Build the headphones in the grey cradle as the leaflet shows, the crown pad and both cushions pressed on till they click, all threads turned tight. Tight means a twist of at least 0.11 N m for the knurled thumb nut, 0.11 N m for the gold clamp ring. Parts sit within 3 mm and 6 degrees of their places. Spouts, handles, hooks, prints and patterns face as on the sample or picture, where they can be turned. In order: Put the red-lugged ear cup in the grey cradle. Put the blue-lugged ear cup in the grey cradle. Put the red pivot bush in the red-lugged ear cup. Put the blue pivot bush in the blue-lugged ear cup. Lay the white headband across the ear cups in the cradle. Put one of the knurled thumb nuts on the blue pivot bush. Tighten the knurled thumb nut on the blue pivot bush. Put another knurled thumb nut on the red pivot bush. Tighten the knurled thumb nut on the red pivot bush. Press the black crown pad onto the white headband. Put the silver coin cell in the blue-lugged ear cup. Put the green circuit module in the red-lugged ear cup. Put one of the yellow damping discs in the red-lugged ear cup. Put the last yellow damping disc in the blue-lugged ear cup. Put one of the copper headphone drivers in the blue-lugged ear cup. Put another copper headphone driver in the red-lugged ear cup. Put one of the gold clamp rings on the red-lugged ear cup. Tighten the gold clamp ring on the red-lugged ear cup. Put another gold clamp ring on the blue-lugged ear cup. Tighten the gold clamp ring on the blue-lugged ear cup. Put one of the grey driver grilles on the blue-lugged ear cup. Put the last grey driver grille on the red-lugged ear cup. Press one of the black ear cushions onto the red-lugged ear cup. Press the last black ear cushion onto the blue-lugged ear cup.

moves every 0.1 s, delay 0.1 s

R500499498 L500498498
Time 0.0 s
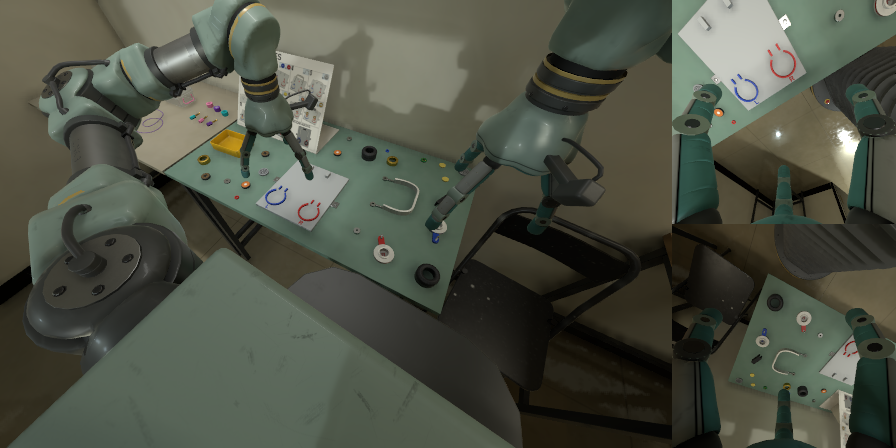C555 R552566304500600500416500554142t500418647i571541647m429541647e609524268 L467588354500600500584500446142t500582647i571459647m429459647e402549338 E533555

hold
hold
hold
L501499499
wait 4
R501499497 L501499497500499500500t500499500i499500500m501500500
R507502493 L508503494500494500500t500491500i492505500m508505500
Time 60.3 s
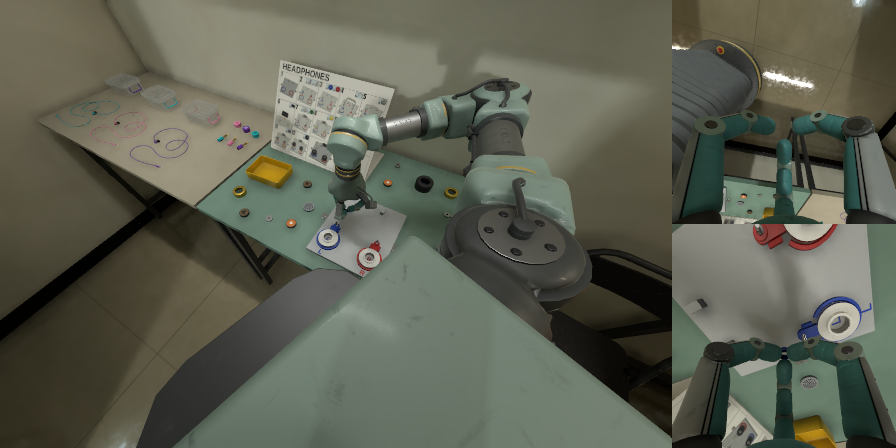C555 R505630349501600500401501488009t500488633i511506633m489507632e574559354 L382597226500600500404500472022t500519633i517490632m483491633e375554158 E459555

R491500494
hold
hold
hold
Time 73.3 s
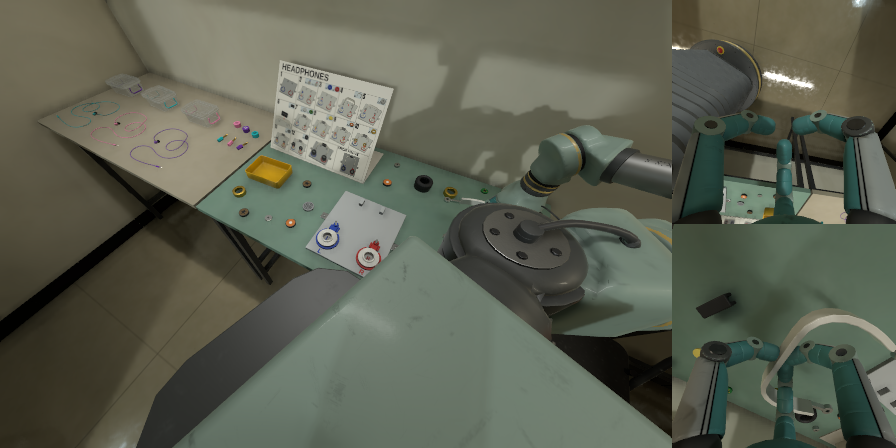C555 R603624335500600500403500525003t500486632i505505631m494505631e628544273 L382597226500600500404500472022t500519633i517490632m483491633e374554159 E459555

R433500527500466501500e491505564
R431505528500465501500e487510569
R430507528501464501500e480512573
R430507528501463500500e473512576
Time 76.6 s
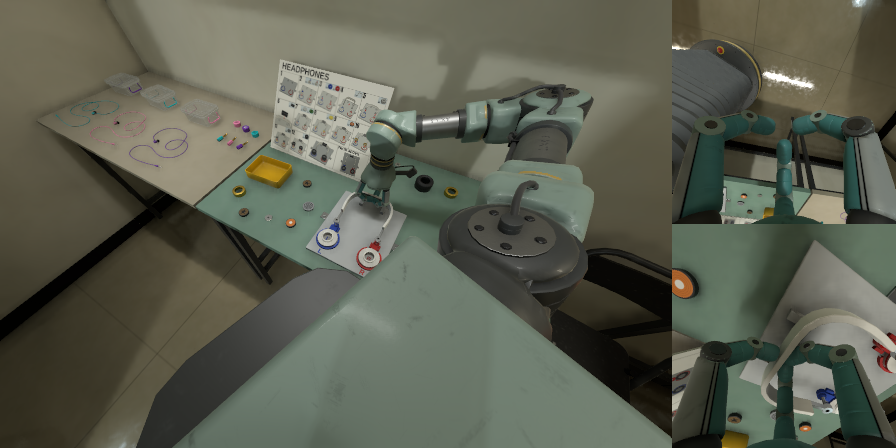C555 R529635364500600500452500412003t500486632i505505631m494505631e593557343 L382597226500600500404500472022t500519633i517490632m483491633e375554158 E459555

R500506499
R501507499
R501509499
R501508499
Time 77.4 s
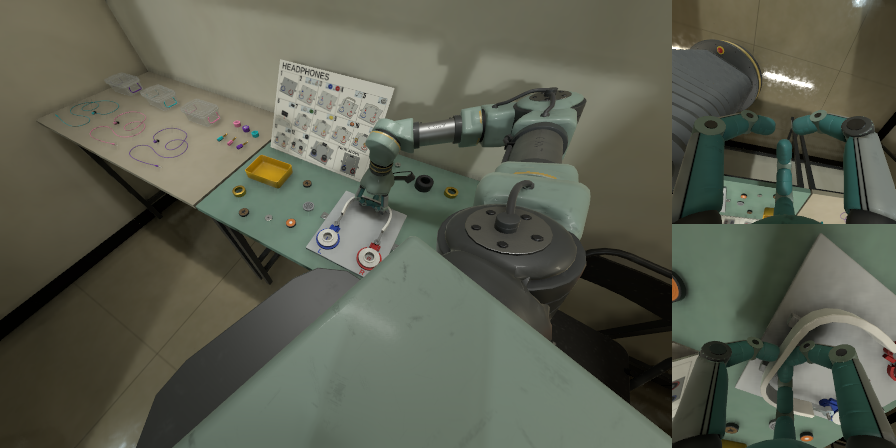C555 R529640364500600500452500412003t500486632i505505631m494505631e592558344 L382597226500600500404500472022t500519633i517490632m483491633e375554158 E459555

hold
hold
hold
hold
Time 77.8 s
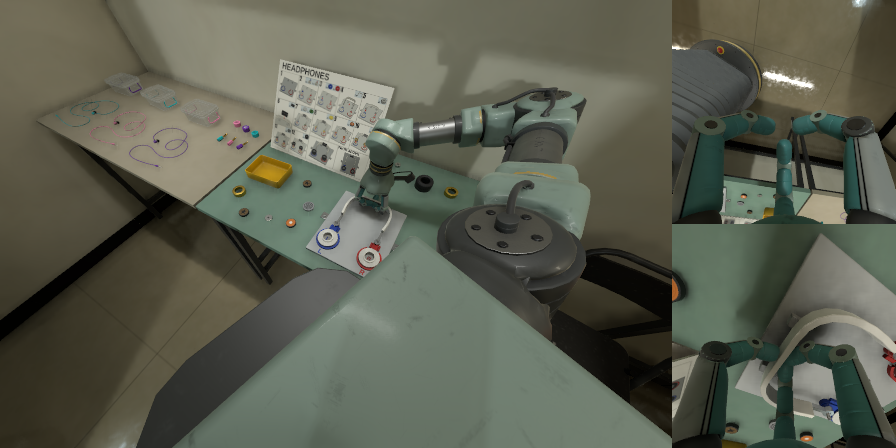C555 R529640364500600500452500412003t500486632i505505631m494505631e592558344 L382597226500600500404500472022t500519633i517490632m483491633e375554158 E459555

hold
hold
hold
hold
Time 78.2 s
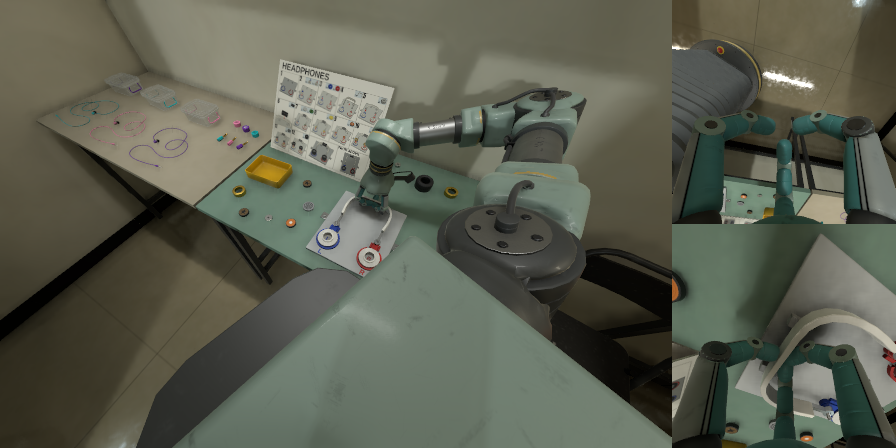C555 R529640364500600500452500412003t500486632i505505631m494505631e592558344 L382597226500600500404500472022t500519633i517490632m483491633e375554158 E459555

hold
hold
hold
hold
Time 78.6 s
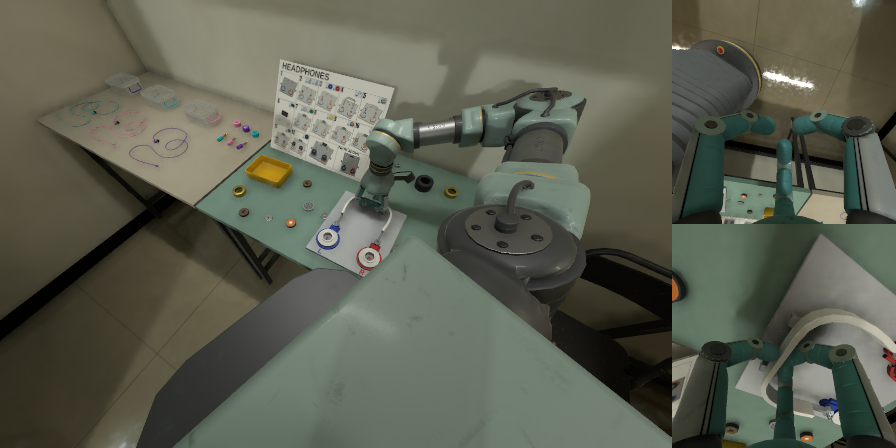C555 R529640364500600500452500412003t500486632i505505631m494505631e592558344 L382597226500600500404500472022t500519633i517490632m483491633e375554158 E459555

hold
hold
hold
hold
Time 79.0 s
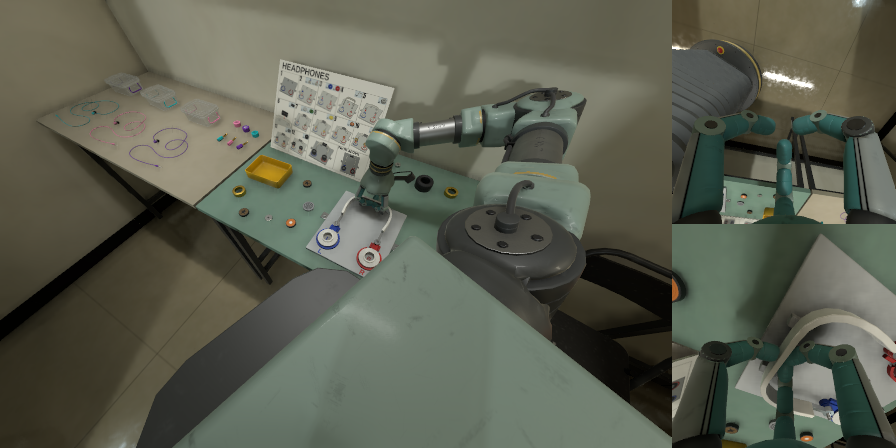C555 R529640364500600500452500412003t500486632i505505631m494505631e592558344 L382597226500600500404500472022t500519633i517490632m483491633e375554158 E459555

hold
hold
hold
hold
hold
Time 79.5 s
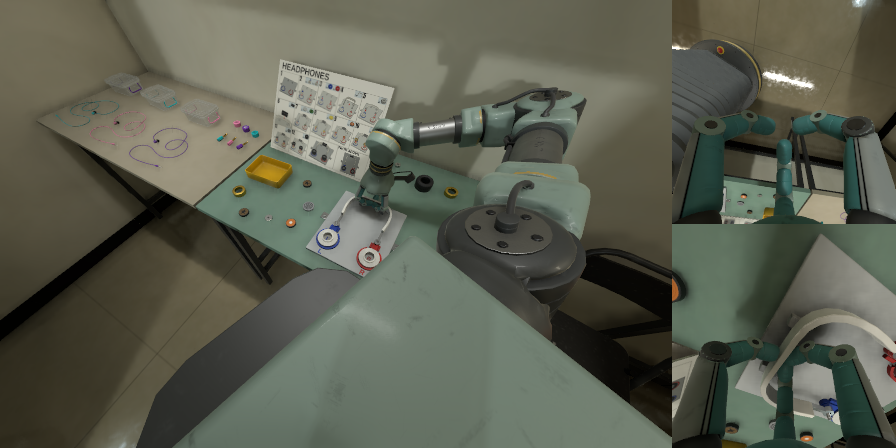C555 R529640364500600500452500412003t500486632i505505631m494505631e592558344 L382597226500600500404500472022t500519633i517490632m483491633e375554158 E459555

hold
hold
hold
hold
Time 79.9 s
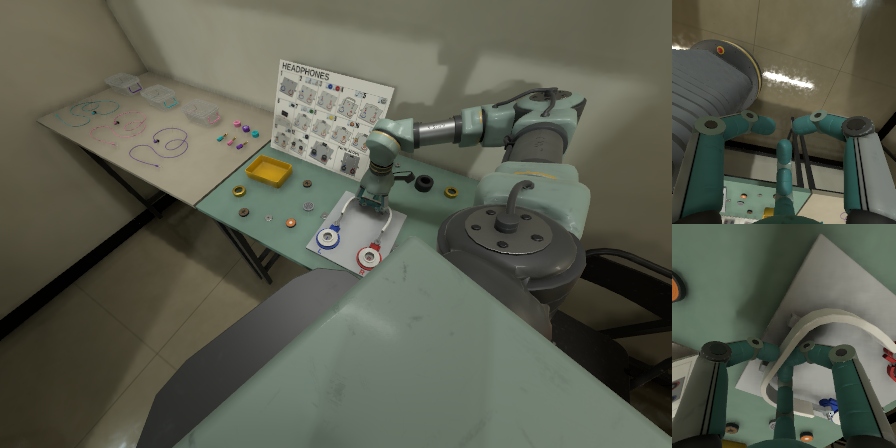C555 R529640364500600500452500412003t500486632i505505631m494505631e592558344 L382597226500600500404500472022t500519633i517490632m483491633e375554158 E459555

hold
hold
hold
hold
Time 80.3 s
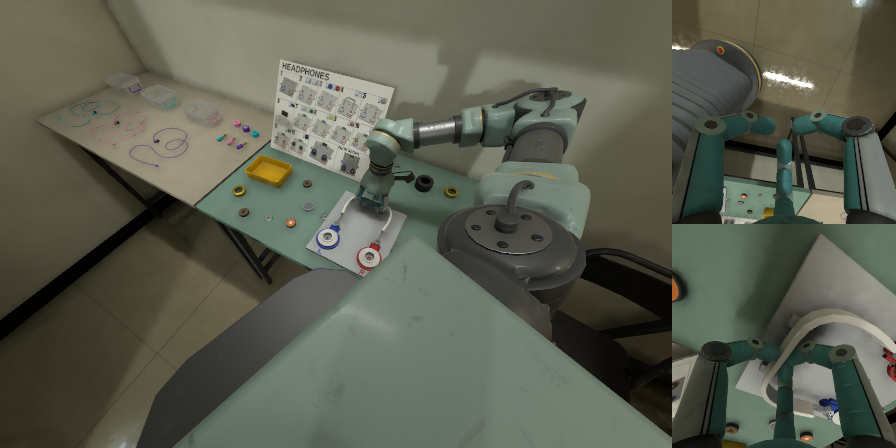C555 R529640364500600500452500412003t500486632i505505631m494505631e592558344 L382597226500600500404500472022t500519633i517490632m483491633e375554158 E459555

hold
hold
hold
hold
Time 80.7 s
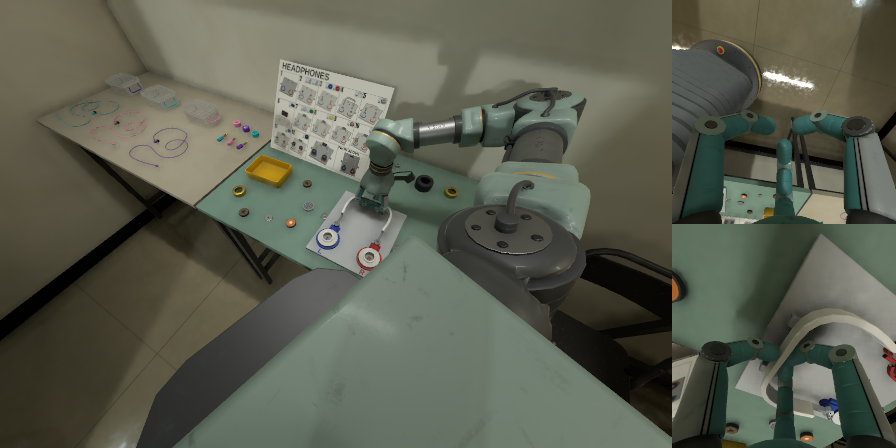C555 R529640364500600500452500412003t500486632i505505631m494505631e592558344 L382597226500600500404500472022t500519633i517490632m483491633e375554158 E459555

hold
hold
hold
R500499500t500513491i486490486m514490487
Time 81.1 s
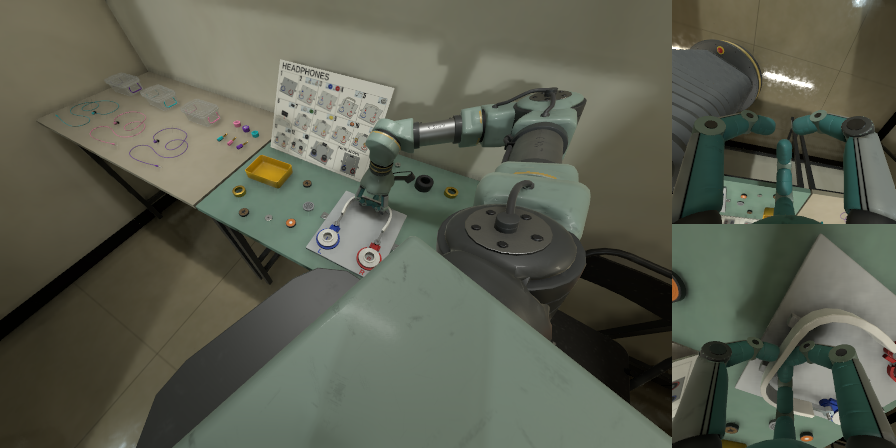C555 R529640364500600500452500412003t500486632i505505631m494505631e592558344 L382597226500600500404500472022t500519633i517490632m483491633e375554158 E459555

Rt500506497i494495495m506496495
Rt500499500i501500500m499500500
Rt500498500i502501500m498501500
Rt500497500i503502500m497502500
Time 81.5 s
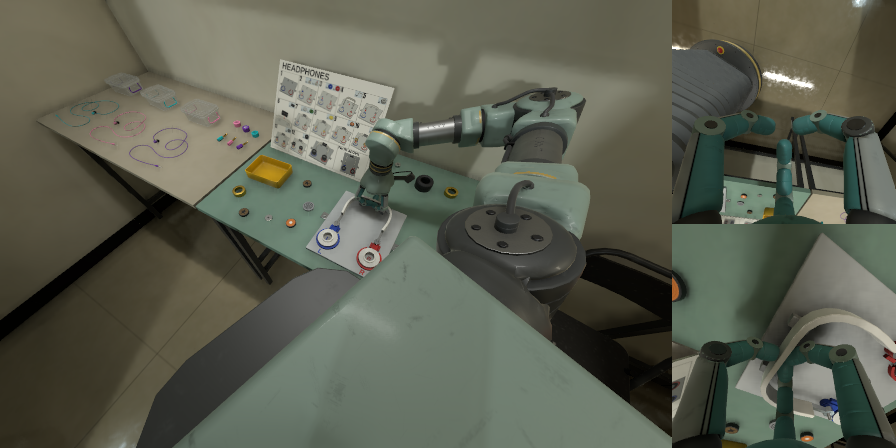C555 R529640364500600500452500412004t500486632i505505631m494505631e592558344 L382597226500600500404500472022t500519633i517490632m483491633e375554158 E459555

Rt500496500i503502500m497502500
Rt500490500i512506501m490505501
Rt500490500i514507501m487506501
Rt500494500i512505501
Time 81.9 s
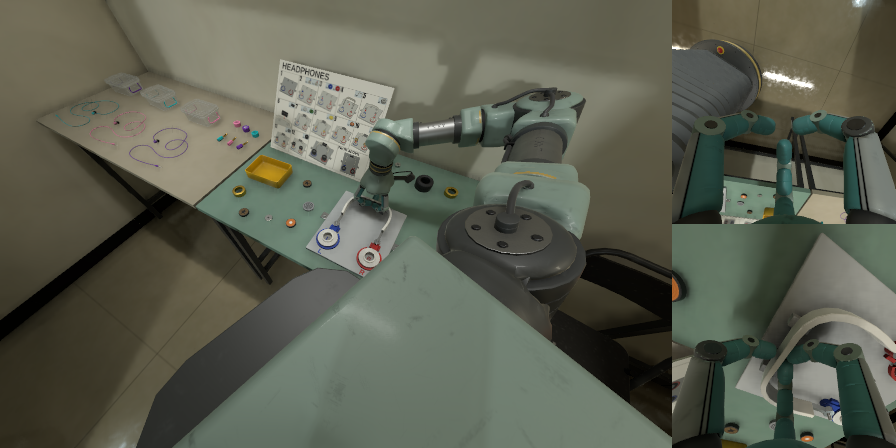C555 R529640364500600500452500412015t500480633i510508632m489508631e592558344 L382597226500600500404500472022t500519633i517490632m483491633e375554158 E459555

Rm493503501
hold
hold
Ri501500500
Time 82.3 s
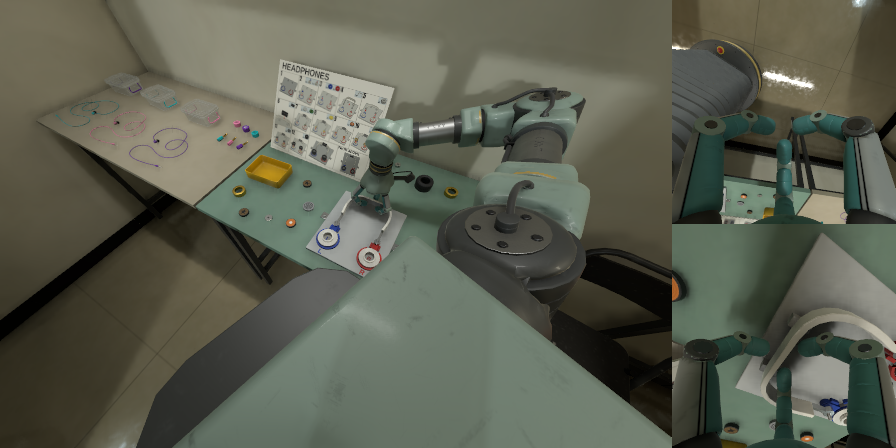C555 R529640364500600500452500412035t500474633i522513633m478513633e592558344 L382597226500600500404500472022t500519633i517490632m483491633e375554158 E459555

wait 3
R500489499
R501478499500501500500
R501463500501507500500
R503454501500516500500
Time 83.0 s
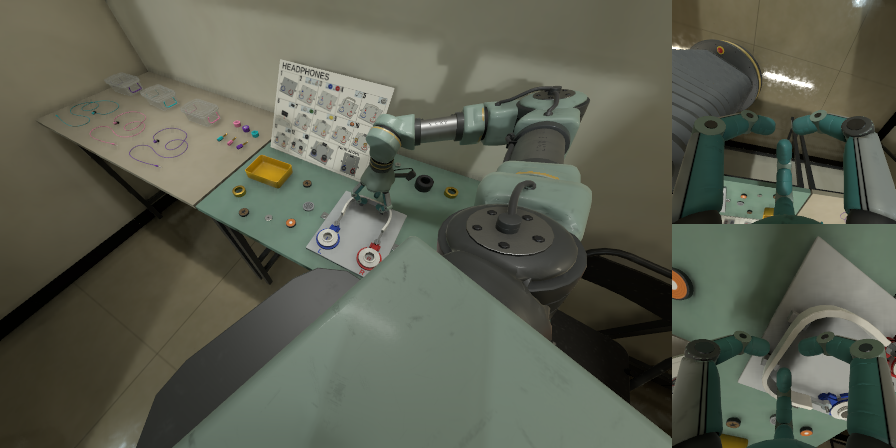C555 R529636364500600500451500413036t500474633i522513633m478513633e593558344 L382597226500600500404500472022t500519633i517490632m483491633e375554158 E459555

R511454507500532500500
R521462516500547500500
R532479526500559500500
R539495534500565500500
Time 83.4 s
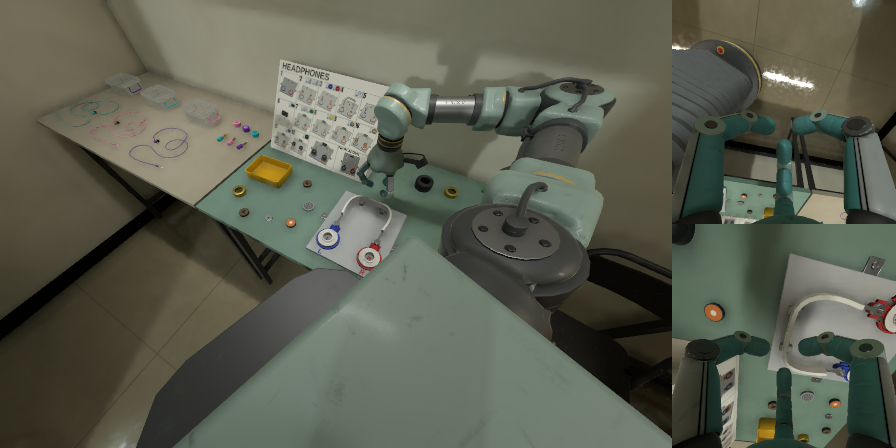C555 R533622368500600500421500438036t500474633i522513633m478513633e597554341 L382597226500600500404500472022t500519633i517490632m483491633e375554158 E459555

R541505540500565500500
R539508545501561500500
R534507548501548500500
R530506551501533500500
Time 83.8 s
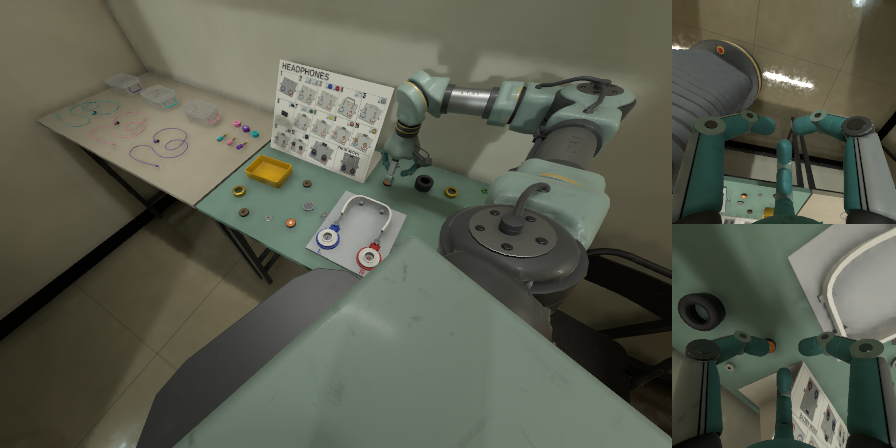C555 R546623381500600500400500508036t500474633i522513633m478513633e600553338 L382597226500600500404500472022t500519633i517490632m483491633e374554158 E459555

R525504553500518500500e482504517
R522503554e476504521
R517501552e471503523
R514500548
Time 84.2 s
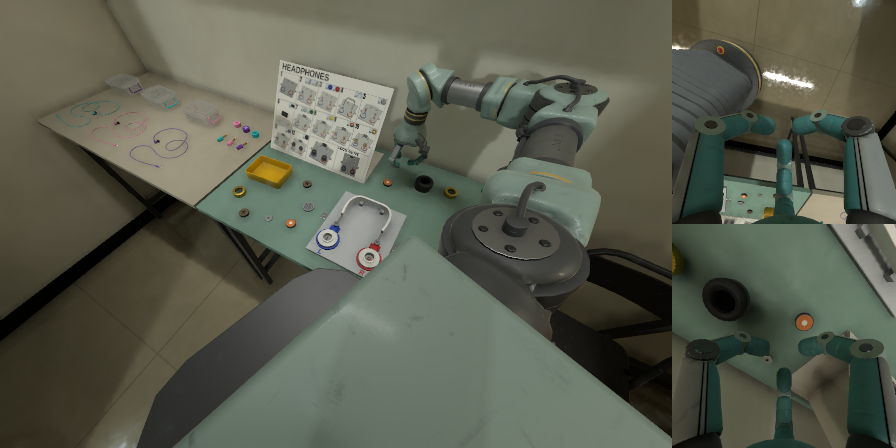C555 R554626400500600499405500530036t500474633i522513633m478513633e595554342 L382597226500600500404500472022t500519633i517490632m483491633e374554158 E459555

R509499540
R507498531
R504498522
R503498515
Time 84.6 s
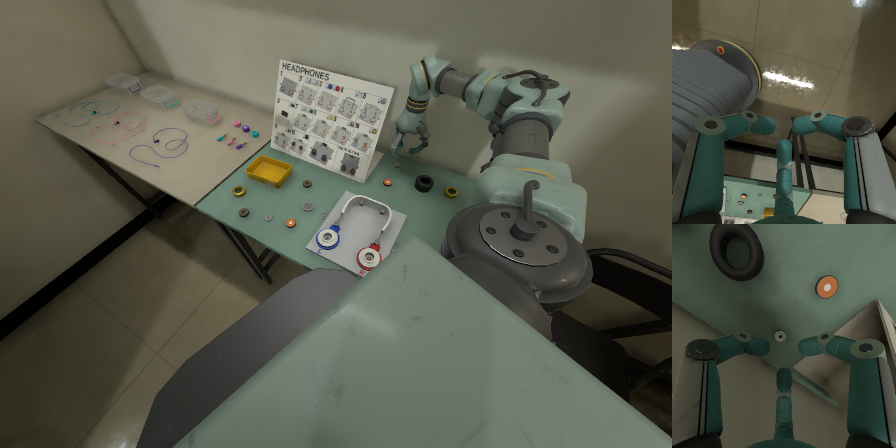C555 R558626413500600499405500530036t500474633i522513633m478513633e585555348 L382597226500600500404500472022t500519633i517490632m483491633e375554157 E459555

R502498508
hold
hold
hold
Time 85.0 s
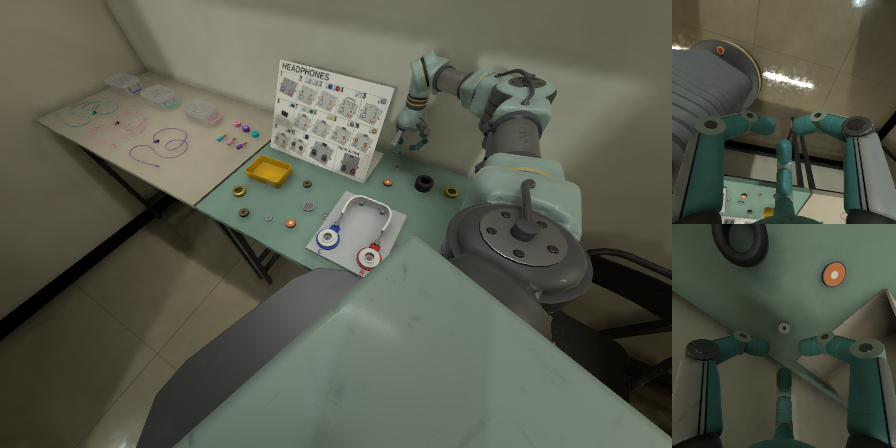C555 R558626417500600500405500530036t500474633i522513633m478513633e582556351 L382597226500600500404500472022t500519633i517490632m483491633e375554157 E459555

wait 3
R500506500t500502499i497499499m502499499
R500515500t500507497i491495495m509495495
R499527501t500503499i496498498m503498498
R499535500t500507497i490494495m510494495
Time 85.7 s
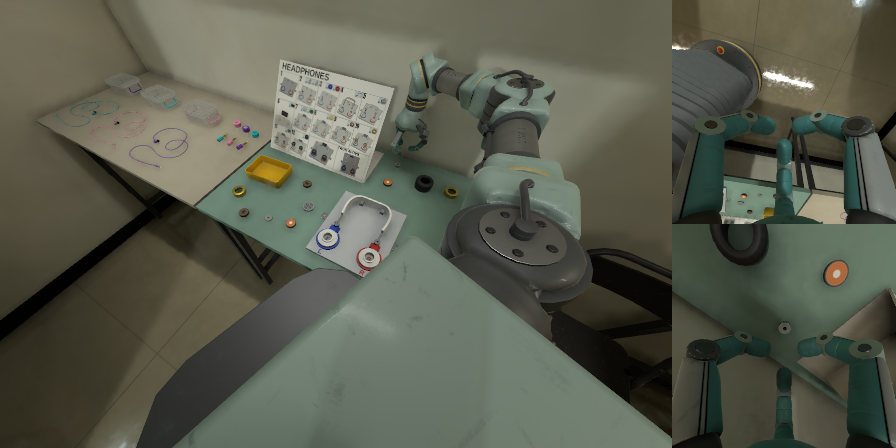C555 R558628417500600500405500530030t500476632i520512632m480512631e581557351 L382597226500600500404500472022t500519633i517490632m483491633e375554157 E459555

R499537500501500500500t500500501i499499501m500500501
R500534499t500504498i494496497m506496497
R500526499t500496503i506503504m494503504
R500519499t500497502
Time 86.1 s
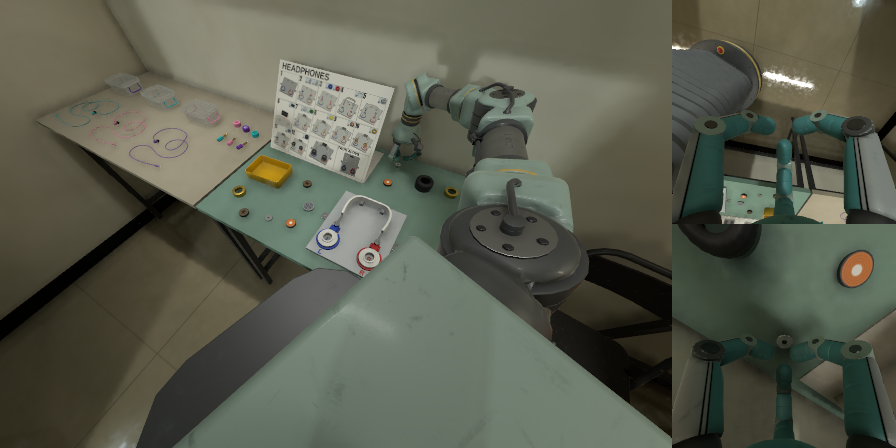C555 R558640417500600500405500530019t500481631i514508629m486508629e578562352 L382597226500600500404500472022t500519633i517490632m483491633e375554157 E459555

R500510499
R500504499
hold
hold
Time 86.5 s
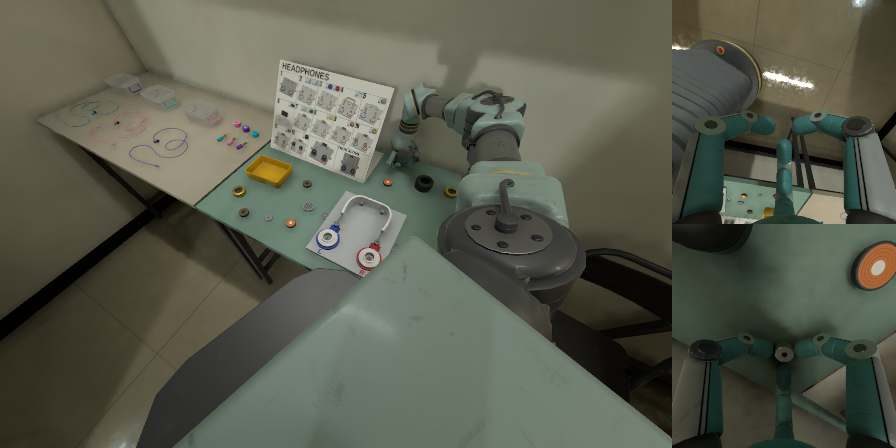C555 R558645417500600501405500530028t500478632i519511633m481511632e576565352 L382597226500600500404500472022t500519633i517490632m483491633e375554157 E459555

hold
hold
hold
R499497498
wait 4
Rt500506500i496498500m504498500
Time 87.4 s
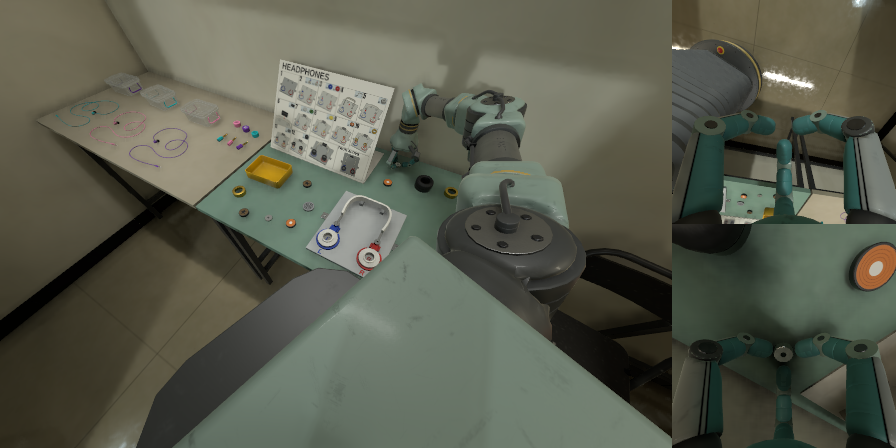C555 R558645417500600501405500530029t500478633i519511633m480511632e577564352 L382597226500600500404500472022t500519633i517490632m483491633e375554157 E459555

hold
Ri495498500m504498500
Rt500504500i495497500m504498500
Rt500503500m504498500
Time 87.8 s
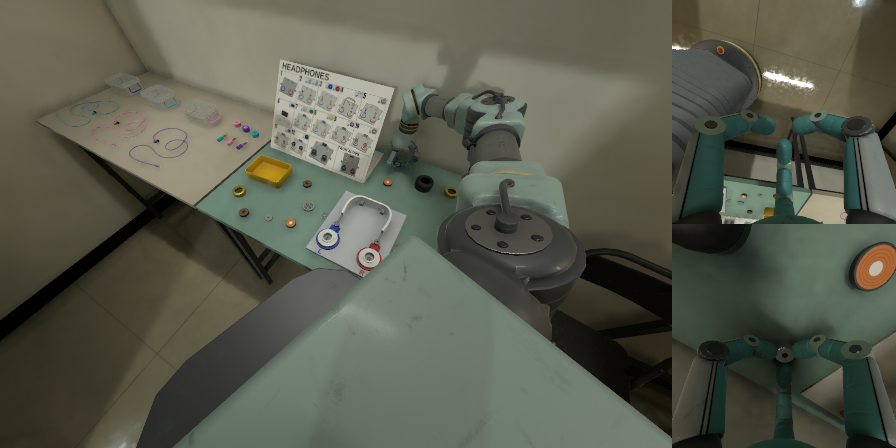C555 R558645417500600501405500530019t500483633i515509633m484509633e577564352 L382597226500600500404500472022t500519633i517490632m483491633e375554157 E459555

Rt500501500m504498500
Ri499499499m501500499
Rt500502498i495497497m504498497
Rt500503497i495497496
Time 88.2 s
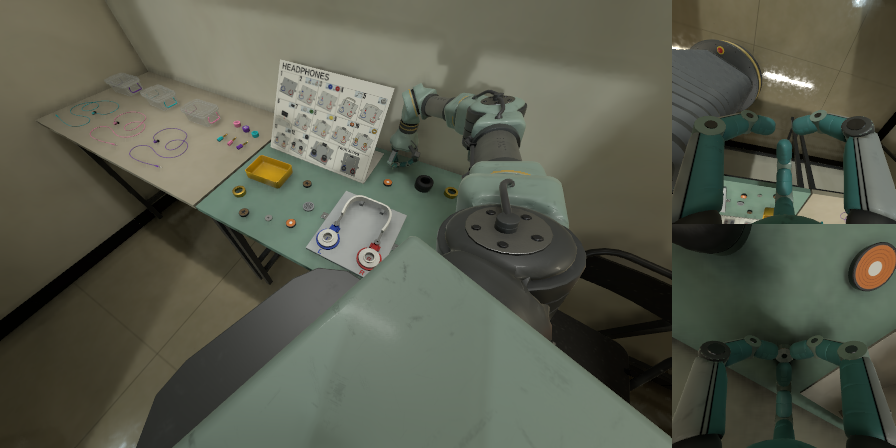C555 R558645417500600501405500530016t500484633i514508633m486508633e577564352 L382597226500600500404500472022t500519633i517490632m483491633e375554157 E459555

Rt500504497i494497496m504497497
hold
Rt500503499m505498497
Rt500504499i494496497m506498497
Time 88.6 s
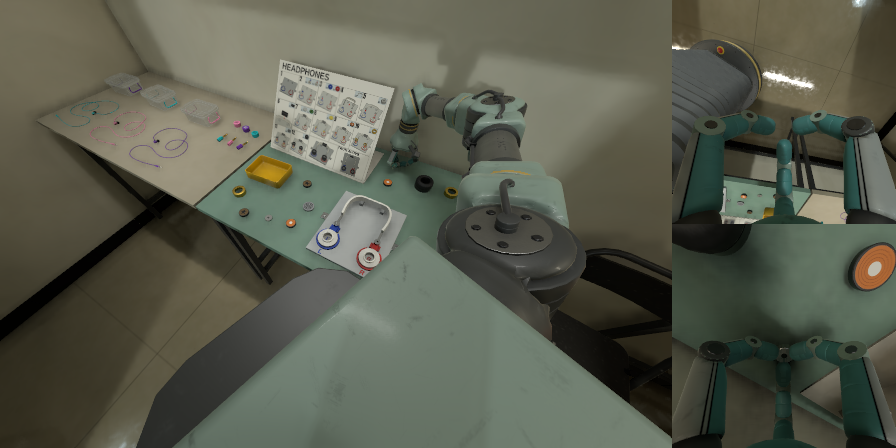C555 R558645417500600501405500530015t500485632i513508632m486507632e577564352 L382597226500600500404500472022t500519633i517490632m483491633e375554157 E459555

Rt500504498i493495496m507497496
R501497499
R501493499t500506496i492495494m508495495
R501485498
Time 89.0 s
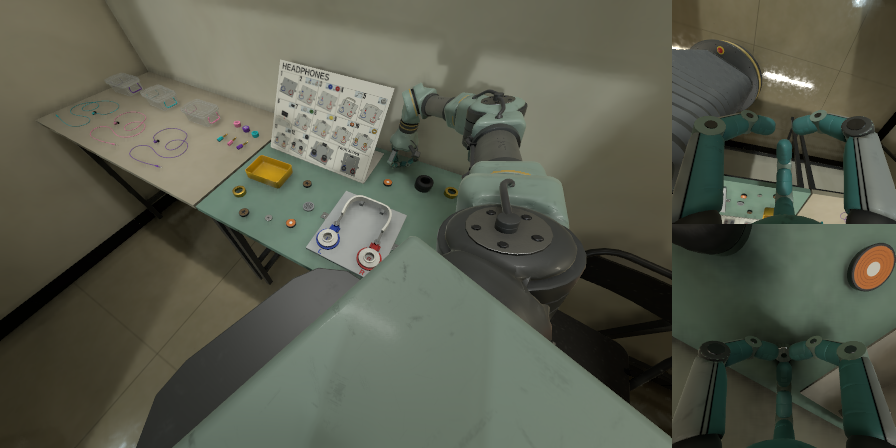C555 R558645417500600501405500530015t500485632i513507633m487508632e577564352 L382597226500600500404500472022t500519633i517490632m483491633e375554158 E459555

R502473496i492495495
R503464494t500505497i494496496m506496496
R504461493
R503463493
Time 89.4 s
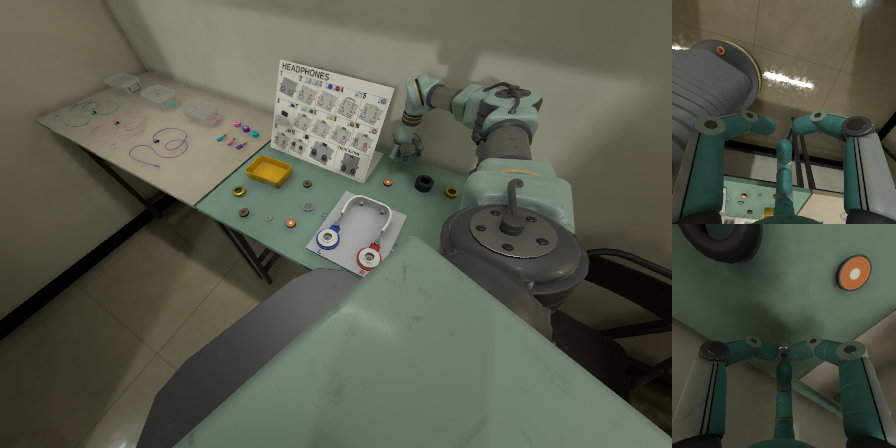C555 R558636416500600501405500530015t500485633i513507633m487508632e580561351 L382597226500600500404500472022t500519633i517490632m483491633e375554157 E459555

R502466493
R500468491
R499469489
R497470485
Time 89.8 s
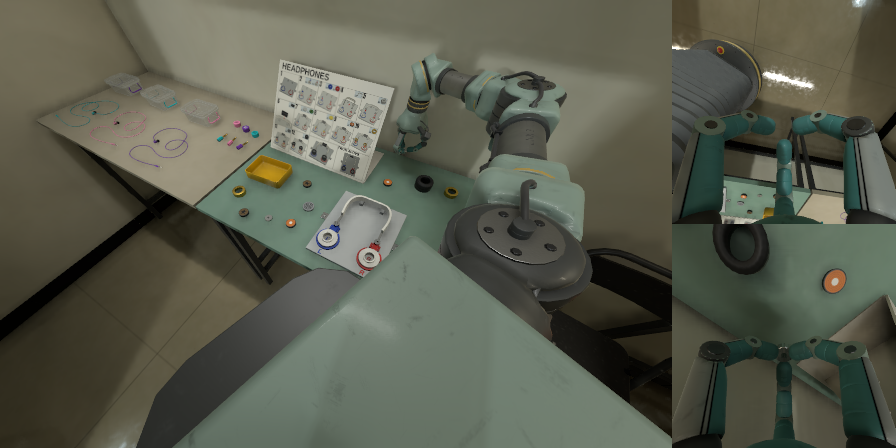C555 R559625414500600501405500530015t500485633i513507633m487508632e585556349 L382597226500600500404500472022t500519633i517490632m483491633e375554157 E459555

R495472482
R492475477
R489479473
R486485469
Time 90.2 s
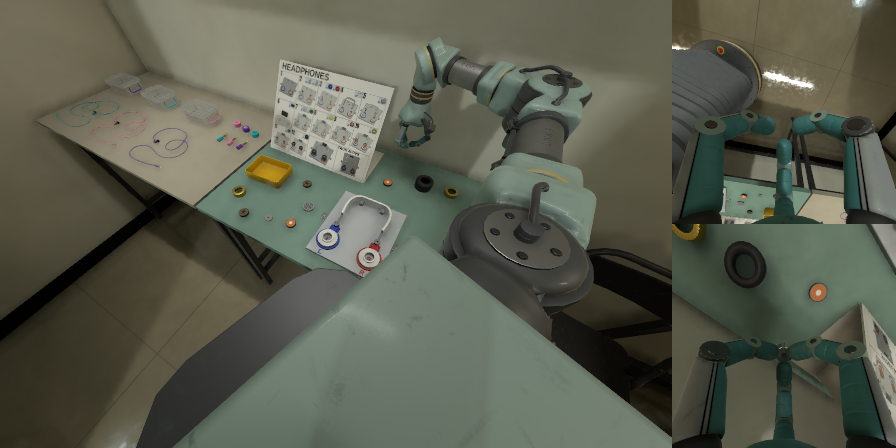C555 R557616408500600501405500530015t500485633i513507633m487508632e590553346 L382597226500600500404500472022t500519633i517490632m483491633e375554157 E459555

R484490467
R481494466
R479497467
R476499469499493500500m505495496
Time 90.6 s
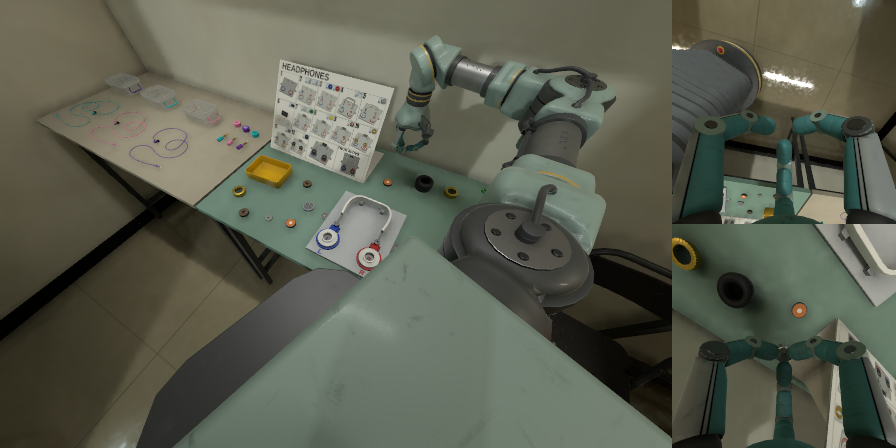C555 R551613397500600501405500530015t500485633i513507633m487508632e595552342 L382597226500600500404500472022t500519633i517490632m483491633e374554158 E459555

R474500471499481500500
R471501473499469500500
R469501475500460500500
R468501477500455500500
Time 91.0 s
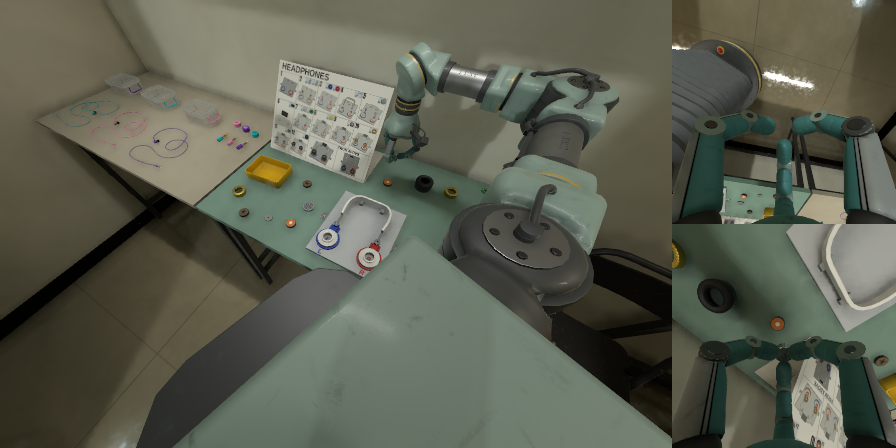C555 R542614388500600500400500507015t500484633i513507633m486508632e596552341 L382597226500600500404500472022t500519633i517490632m483491633e374554158 E459555

R467501479500451500500
R466501480499448500500e484499513
R466501482499445500500e482498515
R465501483499442500500
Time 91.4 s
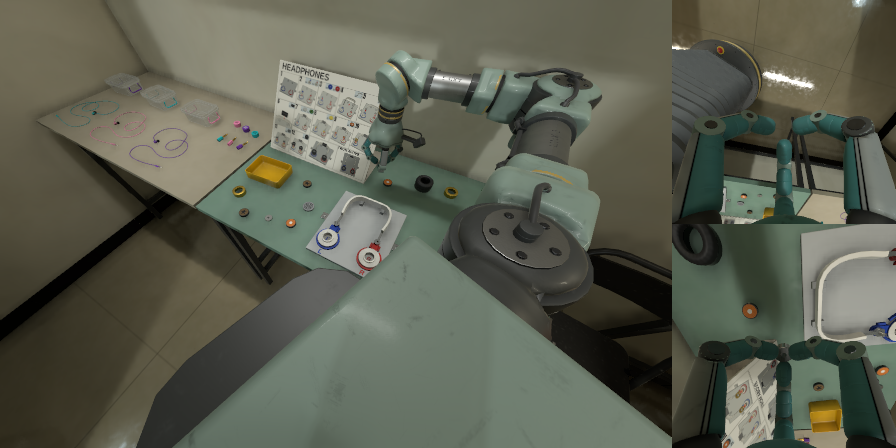C555 R531615381500600501413501451015t500484633i513507633m486508632e592553344 L382597226500600500404500472022t500519633i517490632m483491633e375554158 E459555

R465501484500439500500t500506496i492496495m506494495
R465501485500437500500t500507496i491495494m507493495
R465501486500435500500m508493494
R464502486500433500500
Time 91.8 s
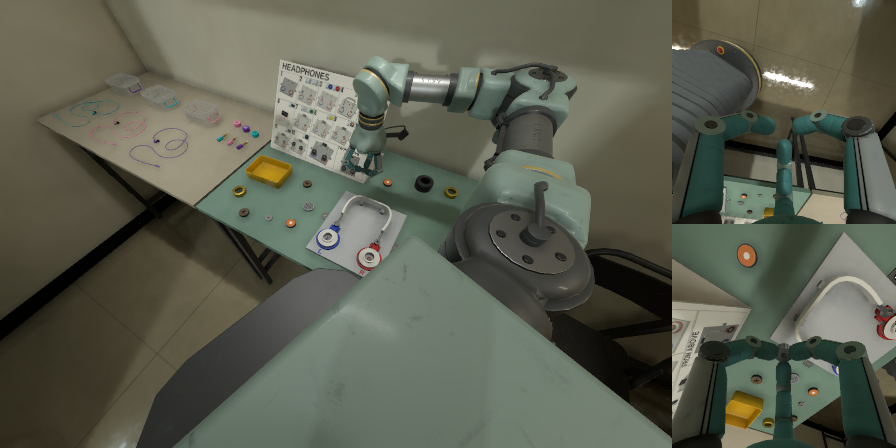C555 R519615376501600501466501406015t500484633i512507633m486507633e585552349 L382597226500600500404500472022t500519633i517490632m483491633e375554158 E459555

R464501486500431500500t500507495
R464501487499430500500e469495515 Le499500502
R464501487499429500500e467494515
R464502487500429500500e466493514
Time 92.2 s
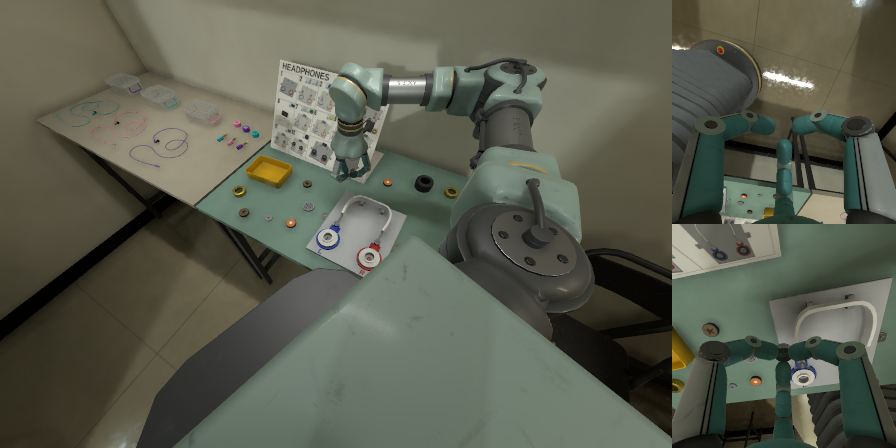C555 R506616371501600500545500411015t500484633i512507633m486507633e576552354 L382597226500600500404500472022t500519633i517490632m483491633e375554157 E459555

R464502486500429501500e466493512 Le499498501
R464502486500429501500
R465502487500429500500
R465501487500430500500
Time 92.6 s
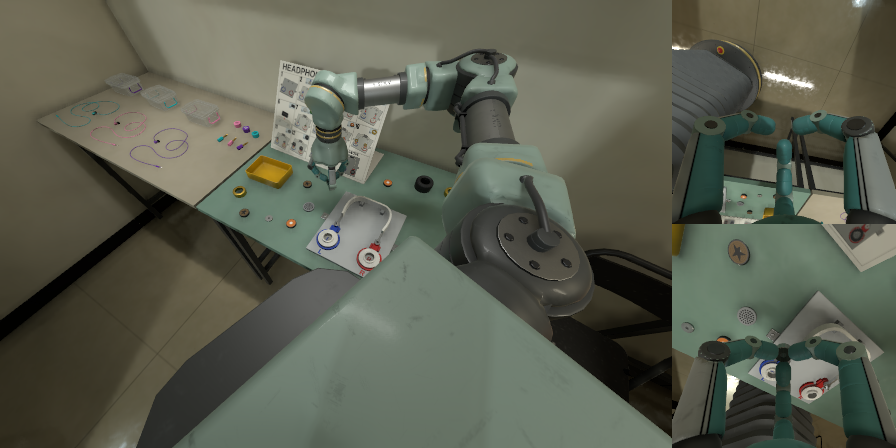C555 R494618367500600500597500474015t500484633i512507633m486507633e565549358 L382598226500600500404500472022t500519633i517490632m483491633e375553157 E459555

R464501487500431500500
R464501487500433500500
R464502487500434500500
R465502487500436500500
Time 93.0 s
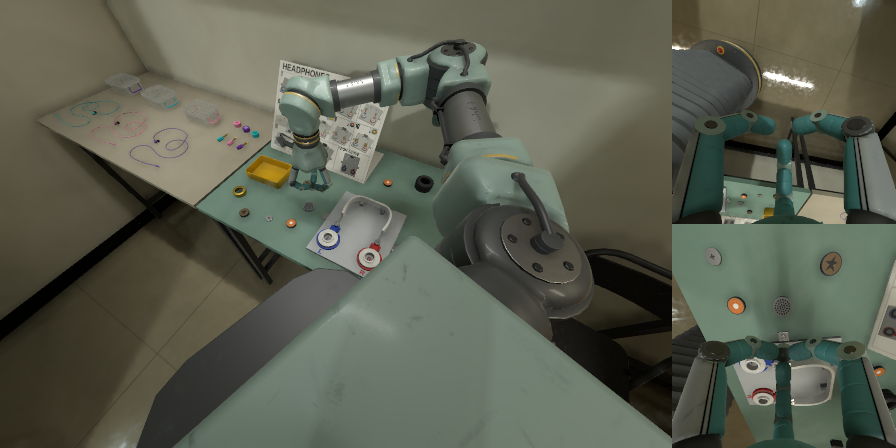C555 R481618362500600501586499552015t500484633i512507633m486507633e552547361 L382597226500600500404500472022t500519633i517490632m483491633e375553157 E459555

R466502487500438500500
R468501488500441500500
R471501489500444500500
R475500491499447500500
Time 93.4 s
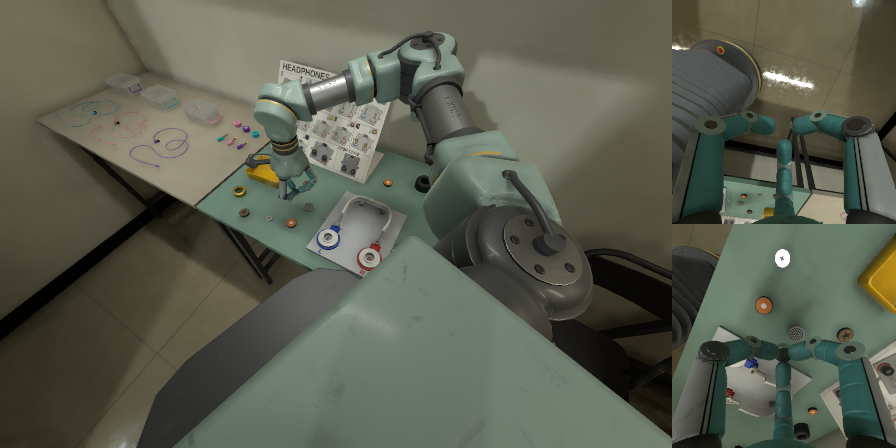C555 R470620358500600501530499595015t500484633i512507633m486507633e540544362 L382597226500600500404500472022t500519633i517490632m483491633e375553157 E459555

R479500492499450500500i492494494
R484500494500454500500
R489500495500458500500
R494499497500468500500
